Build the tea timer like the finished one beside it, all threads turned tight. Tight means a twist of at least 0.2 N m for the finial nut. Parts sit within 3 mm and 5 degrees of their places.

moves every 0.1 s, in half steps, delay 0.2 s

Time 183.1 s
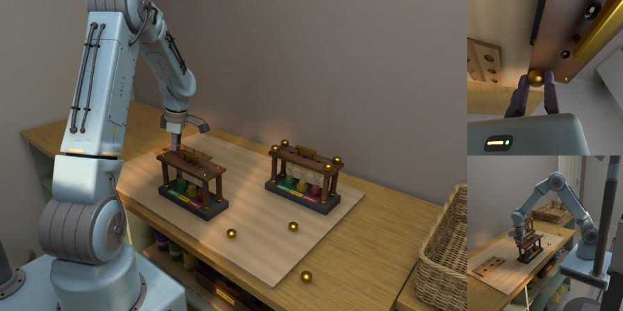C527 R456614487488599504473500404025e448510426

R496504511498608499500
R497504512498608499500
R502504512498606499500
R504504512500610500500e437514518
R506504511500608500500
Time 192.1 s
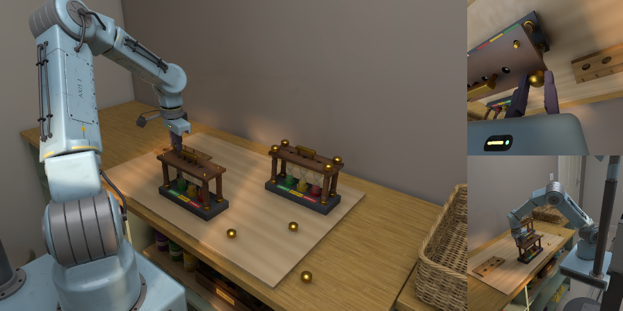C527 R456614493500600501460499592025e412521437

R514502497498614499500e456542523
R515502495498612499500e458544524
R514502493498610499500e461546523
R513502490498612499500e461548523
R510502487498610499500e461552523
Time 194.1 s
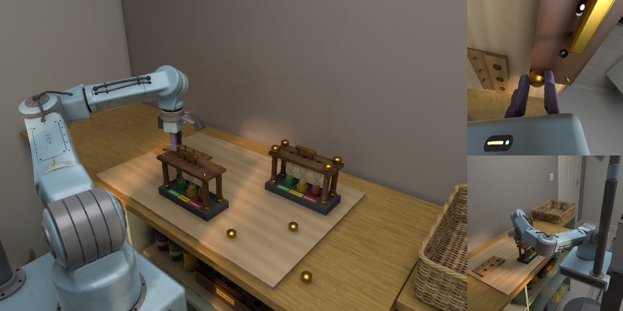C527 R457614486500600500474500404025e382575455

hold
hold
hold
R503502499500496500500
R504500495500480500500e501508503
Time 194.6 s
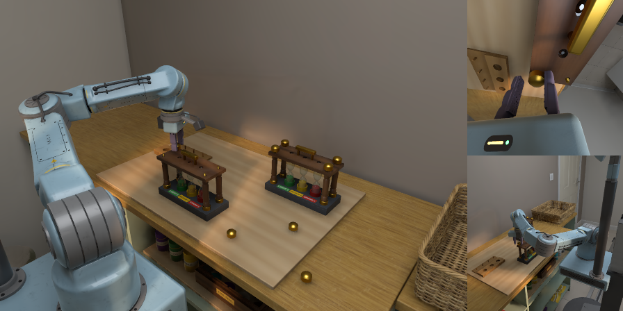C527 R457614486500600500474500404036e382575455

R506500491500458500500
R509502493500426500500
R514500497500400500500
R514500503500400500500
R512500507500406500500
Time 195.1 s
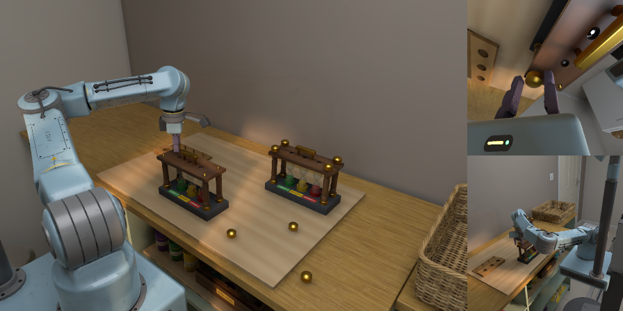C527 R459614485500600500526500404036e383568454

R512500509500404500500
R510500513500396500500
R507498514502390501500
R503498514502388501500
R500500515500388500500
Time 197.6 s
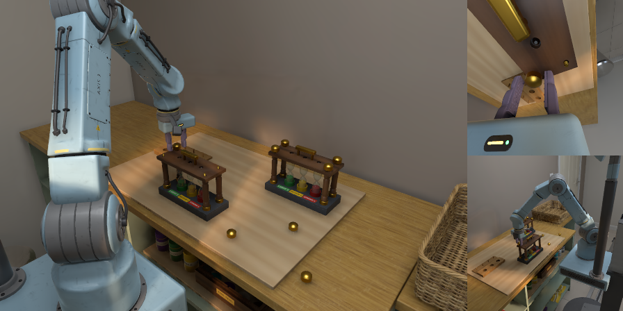C527 R454614487500600500425500434036e430511428

R512500503499422502500e530500499
R507500505499450502500
R503502503500478500500
R502500501500494500464
hold
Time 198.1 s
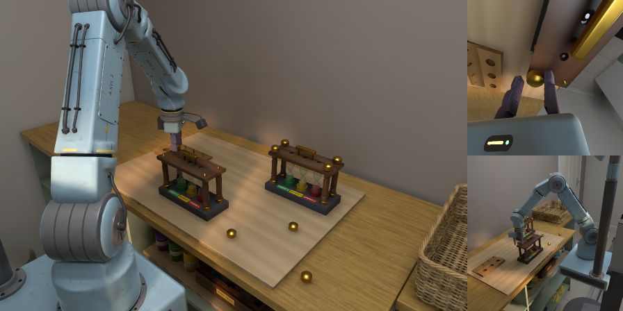C527 R457614486500600499489499401036e439510427

R500500500
hold
R499500497500502500500
hold
R496500499500526500500
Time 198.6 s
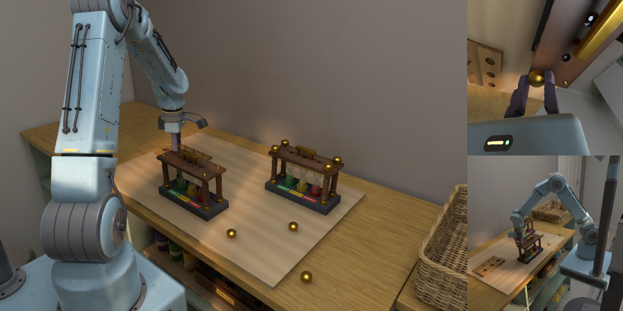C527 R457614487500600500489500401025e439510427

R491500501500572500500
R488500502500602500500
R490500504500612500500e455508510
R491500507498612499500
R494500509498612499500
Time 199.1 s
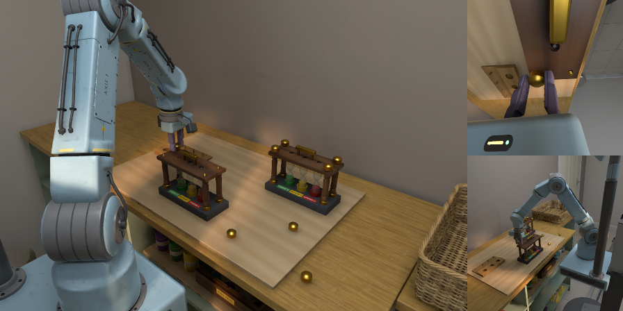C527 R456614487499600500437500422025e435510428

R496500509498612499500
R498500510498612499500e454518518
R503500510498612499500e451522519
R504500510500612500500e455524521
R507502509500612500500e455526521
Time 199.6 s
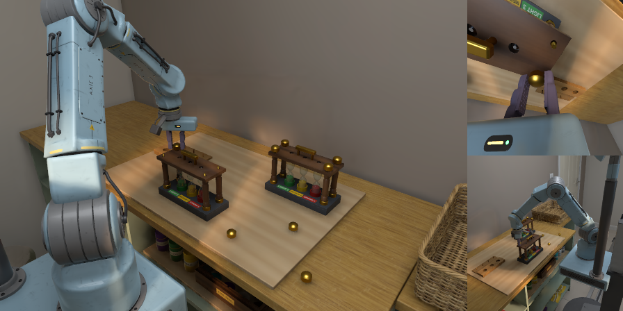C527 R454614490500600500402500517025e423514432

R510502506498610499500
R511502504498614499500
R514502503498612499500
R513502499498610499500e455542525
R514502497498612499500
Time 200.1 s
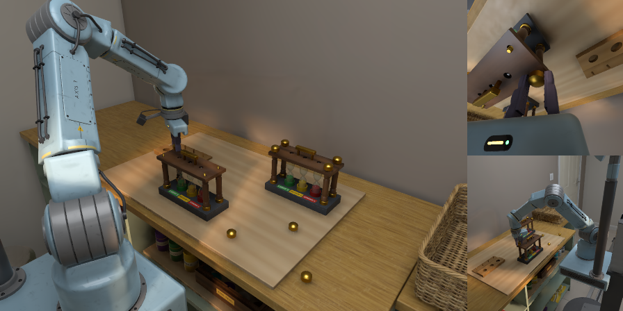C527 R457614493500600501478499598025e409523439

R513502494498612499500
R512502492498610499500
R511502489498612499500e458554524
R510502487498614499500
R508502486498612499500
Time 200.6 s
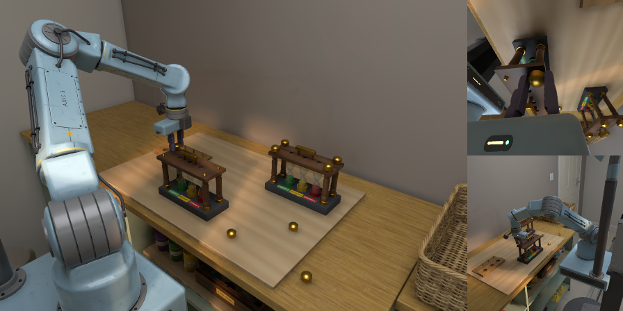C527 R460614492500600501575500566025e398535445

R506502485498612499500
R501502486498610499500
R500502485498612499500e466568521
R497502486498614499500
R494502487498614499500
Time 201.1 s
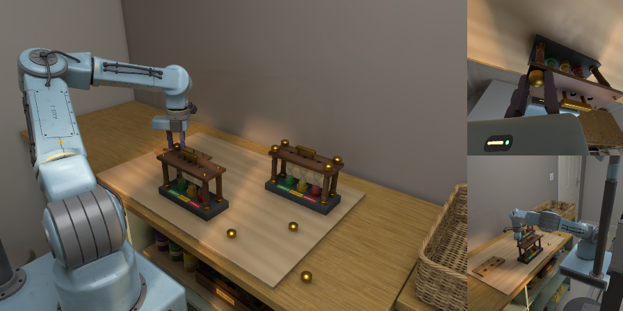C527 R460614489500600500594500467025e389551450

R493502491498612499500
R492502493498612499500
R491502496498614499500
R490502498498614499500
R492502499498588499500
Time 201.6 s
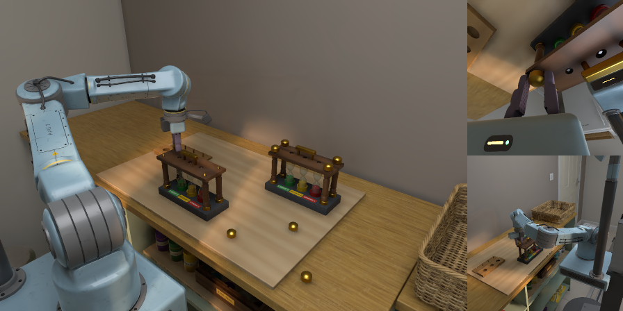C527 R458614486500600500516500401025e383569454

R497502501500540500500
R500502500500510500500
hold
hold
R502502501500500500511
hold
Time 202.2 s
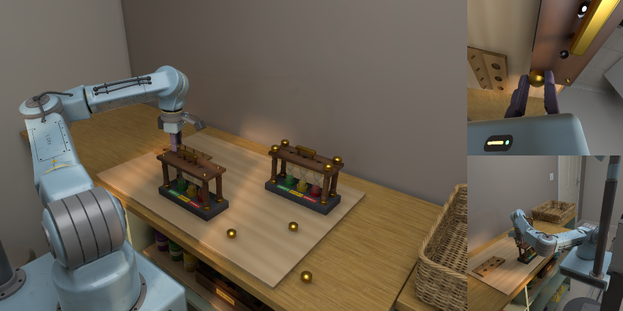C527 R457614486499600500477500403025e382576456

hold
hold
R501500498500488500500e499508502
R503500493500470500500
R507500492500442500500
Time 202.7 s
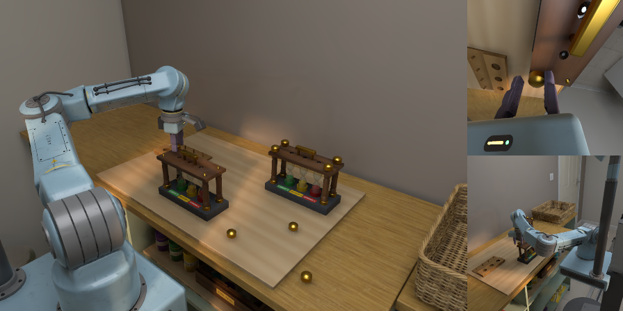C527 R457614486499600500477500403036e382576456

R512498496500412500500
R514500503500394500500
R515500506502386501500
R513500510502388501500
R510498513503388499500e522442487
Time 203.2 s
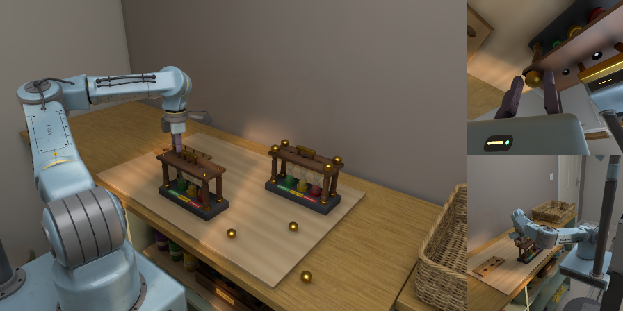C527 R460614486500600499550499413036e384566454

R507498516501386498500
R505500515500388500500
R502500516500388500500
R498500516500390500500
R492500514500388500500e532448480
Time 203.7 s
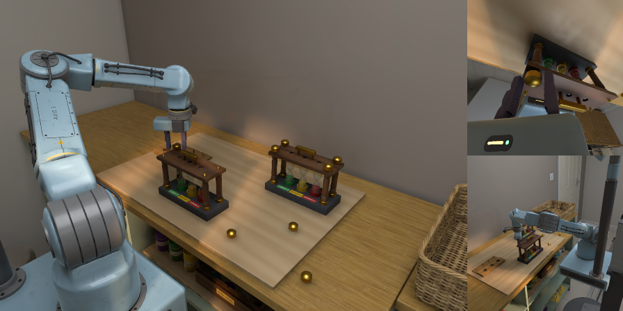C527 R462614490501600500599499514036e393545449

R490498513501386503500e532450478
R487498510499390502500
R486500509500386500500
R483500506502386501500
R482498501502388501500
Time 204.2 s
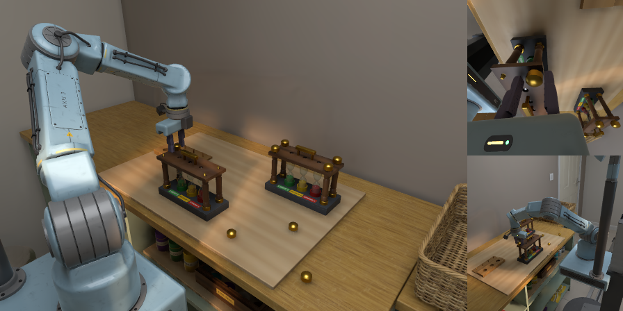C527 R459614493500600500545500589036e400534445

R484498498500388500500e535462477
R483500493500386500500e535466477
R487500490500390500500e537466476
R488500487500386500500e542466476
R491500486500388500500e541470478
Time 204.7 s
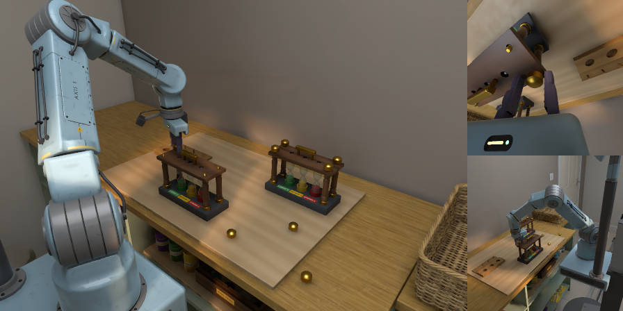C527 R455614493500600500442500581036e411522438

R493500486502386501500e544472477
R498500484502386501500e545474479
R502500484500388500500e544478481
R505500483500386500500e544482481
R509498484500390500500e543486483
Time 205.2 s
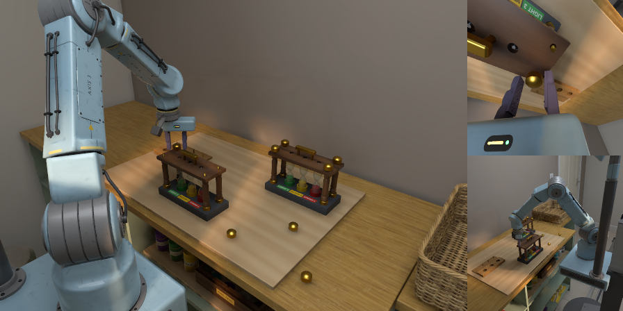C527 R453614489500600501401500487036e422514431

R510498487500386500500e545488485
R513500490499388502500e543490489
R512500496499400502500e537496493
R512500503502420501500
R509500506502450501500
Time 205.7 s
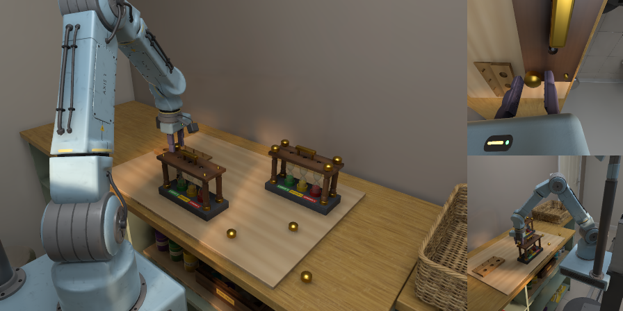C527 R456614485500600499471499404036e437510427

R505500504500480500500
R500502500500496500464
R498500499
hold
R500500500
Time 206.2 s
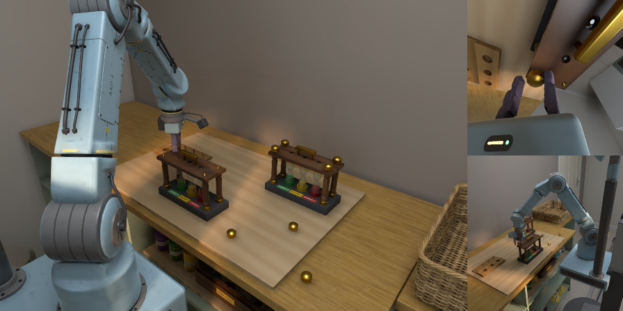C527 R457614486500600500494500400027e439510427

hold
hold
R496500499500526500500
R492500499498572499500
R490500503498606499500
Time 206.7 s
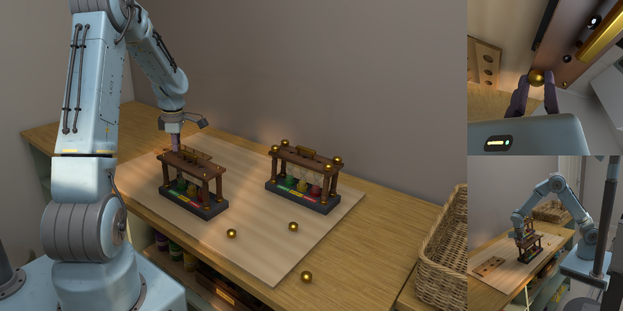C527 R457614487500600500492500400025e439510427

R490500504498616499500e454508512
R491500505500616500500e451510515
R493500508498616499500e453514516
R496500509498616499500e455518516
R499500508498616499500e454520518
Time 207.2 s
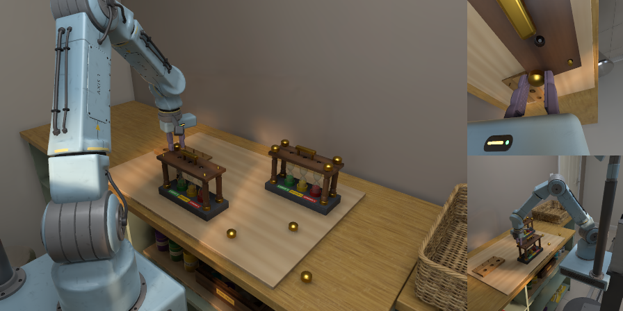C527 R455614488500600501413500451025e430511429

R501500509498618499500e453522520
R505500509498618499500e453526520
R508500507498616499500e452528522
R509500506498616499500e454530523
R511500504498614499500e454534523
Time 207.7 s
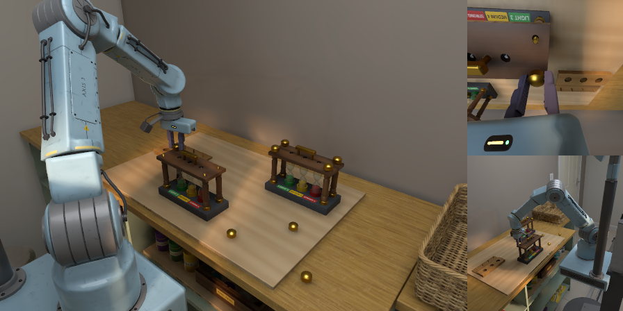C527 R455614491500600501417499555025e418517434

R512500503498614499500e454540523
R513500499498616499500e454542525
R512500496498618499500e455544525
R511500494498614499500e458546524
R512500492498616499500e458552524
